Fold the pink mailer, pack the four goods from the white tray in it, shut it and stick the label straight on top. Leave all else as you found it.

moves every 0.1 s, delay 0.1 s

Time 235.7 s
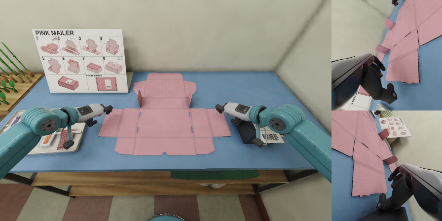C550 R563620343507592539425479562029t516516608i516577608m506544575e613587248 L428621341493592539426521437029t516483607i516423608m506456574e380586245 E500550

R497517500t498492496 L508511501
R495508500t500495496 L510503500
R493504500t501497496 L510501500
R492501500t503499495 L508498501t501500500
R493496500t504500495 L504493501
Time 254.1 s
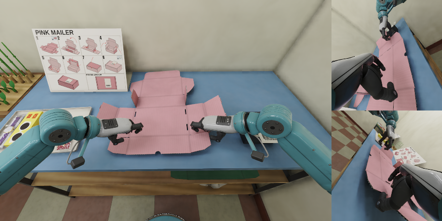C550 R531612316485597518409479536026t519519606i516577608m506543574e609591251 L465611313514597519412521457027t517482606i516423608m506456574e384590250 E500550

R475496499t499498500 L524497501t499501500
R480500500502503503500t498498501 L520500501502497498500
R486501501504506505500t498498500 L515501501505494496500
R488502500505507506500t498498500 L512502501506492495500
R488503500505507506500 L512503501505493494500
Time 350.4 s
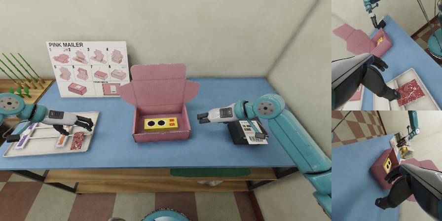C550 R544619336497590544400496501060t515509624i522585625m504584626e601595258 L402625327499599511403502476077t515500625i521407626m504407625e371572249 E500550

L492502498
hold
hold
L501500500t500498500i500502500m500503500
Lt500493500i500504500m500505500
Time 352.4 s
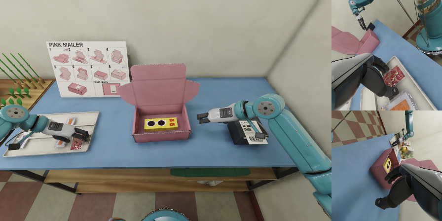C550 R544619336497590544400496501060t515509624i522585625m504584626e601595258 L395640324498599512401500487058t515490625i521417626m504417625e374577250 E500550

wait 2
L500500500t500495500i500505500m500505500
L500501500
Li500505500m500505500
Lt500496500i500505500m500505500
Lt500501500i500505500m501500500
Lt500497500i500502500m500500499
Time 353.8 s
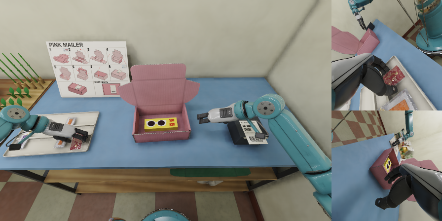C550 R544619336497590544400496501060t515509624i522585625m504584626e601595258 L395640324498599512401499487048t515486624i521422625m504422625e374577250 E500550

L500488500
L500485500
L500489500
hold
hold
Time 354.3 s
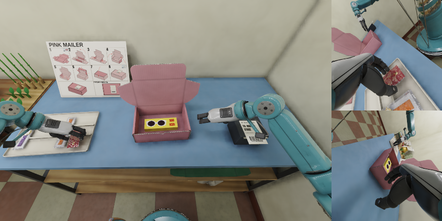C550 R544619336497590544400496501060t515509624i522585625m504584626e601595258 L395635324498599512401499487048t515486624i521422625m504422625e373575250 E500550

hold
L507483502500492499500
L515467504499485499500
L524468506499482499500
L530478508499481498500
L536488511499482498500e500498503
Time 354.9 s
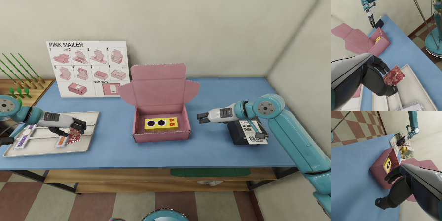C549 R544619336497590544400496501060t515509624i522585625m504584626e601595258 L401625326497599511405500470048t515486624i521423625m504422625e370570247 E500550

L540492512499482498500e504505508
L542494512499482498500
L543495512499481498500
L542495513499481498500
L542494512499482498500
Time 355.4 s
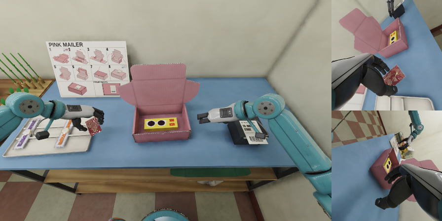C550 R544619336497590544400496501060t515509624i522585625m504584626e601595258 L422620332496600507420501439048t515486624i521423625m504422625e373574252 E500550

L542495511499482498500
L543497510499481499500
L543498509499481499500
L543499508500481499500
L543500507500482499500
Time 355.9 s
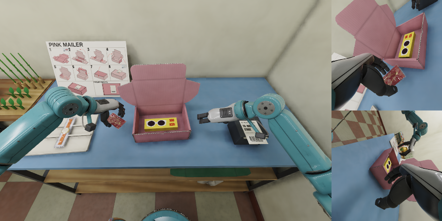C550 R544619336497590544400496501060t515509624i522585625m504584626e601595258 L445618338497600504446501416048t515486624i521423625m504422625e386586263 E500550

L544500507499482498500
L543500507499482498500
L543500506499482499500
L543500507499482499500
L543501507499482499500
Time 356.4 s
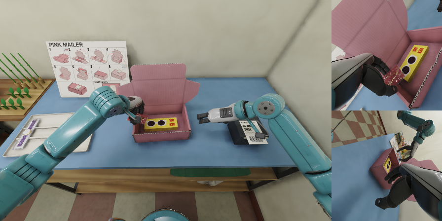C550 R544619336497590544400496501060t515509624i522585625m504584626e601595258 L469618341499600501477501403048t515486624i521423625m504422625e410595275 E500550

L542505508499482499500
L540511510500483499500
L529526510500489500500
L517538508500496500500
L506535505
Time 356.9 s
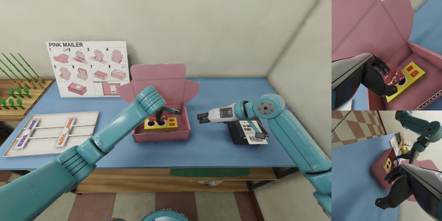C550 R544619336497590544400496501060t515509624i522585625m504584626e601595258 L489623346500600499507499400048t515486624i521423625m504422625e434597280 E500550

L501523502t501493499m500503499
L499511500
hold
hold
hold
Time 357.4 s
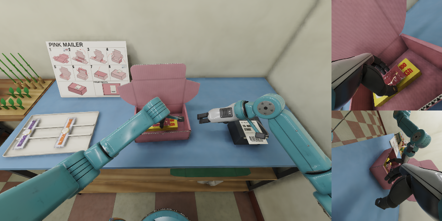C550 R544619336497590544400496501060t515509624i522585625m504584626e601595258 L491634347500600499507499400048t516486624i521423625m504423625e436599278 E500550

L500500500t500497500i500502500m500502500
L500499500t499500500i500501500m500501500
L500497500t500501500i500499500m500499500
L500491500t500501500i500498500m500498500
L497473497t500502500i500497500m500497500e496494507
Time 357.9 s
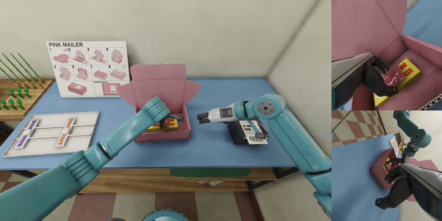C550 R544619336497590544400496501060t515509624i522585625m504584626e601595258 L491633347500600499507499400050t515487624i521422625m504422625e436599278 E500550

L492457494500499500500t500503500i500497500m500497500e492491509
L476461491500494500500t500505500i500494500m500494500e485495504
L460474489500489500500e473497500
L449488489499485500500i500496500m500496500e463498497
L444496490499483500500e464500491
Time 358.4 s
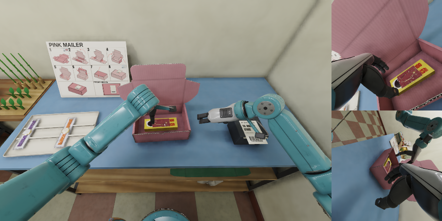C550 R544619336497590544400496501060t515509624i522585625m504584626e601595258 L479617343501600500518500402062t515492624i521415625m504415625e429597280 E500550

L443500491499483501500e467502486
L443500491500483501500
L443500491500483501500
L443501492499483500500
L443502494499482500500
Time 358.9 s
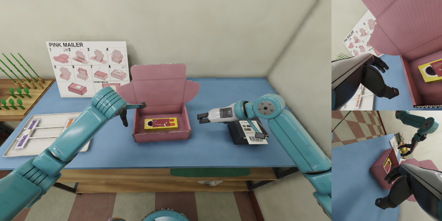C550 R544619336497590544400496501060t515509624i522585625m504584626e601595258 L448616338501600500548500412063t515492624i521414625m504414625e411597273 E500550

L444502495500483501500
L444503497500483501500e474494485
L444504498500483501500
L443505499500483501500
L444504499500483500500
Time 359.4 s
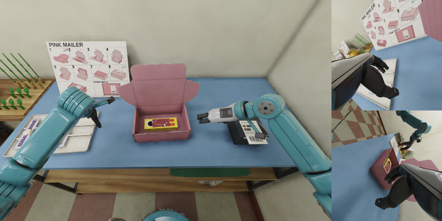C550 R544619336497590544400496501060t515509624i522585625m504584626e601595258 L418618336501600500573499432063t515492624i521414625m504414625e398595263 E500550

L444504499500483500500
L444504499500484501500
L444504499500483501500e485490493
L444504499500483500500
L444504499500483500500
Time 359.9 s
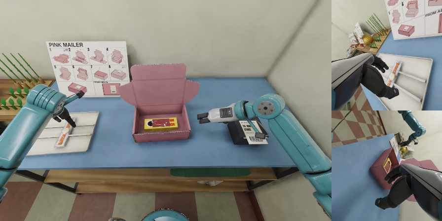C550 R544619336497590544400496501060t515509624i522585625m504584626e601596258 L387620336501600500591499458063t515492624i521414625m504414625e389592258 E500550

L444505499500484501500
L444504499500484501500
L444504499500483501500
L444504499500483501500
L444504499501483501500
